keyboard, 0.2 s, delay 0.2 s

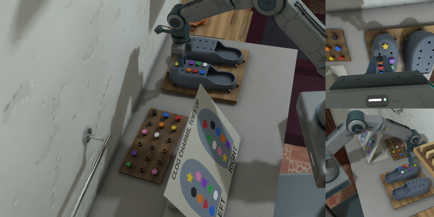R -18 1140 1165, 0 100 0, 29 0 96, 18. Base. Camera 1272, -6 77 63, 100 8 0

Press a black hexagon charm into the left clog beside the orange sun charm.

> a1 f18 s1 x9
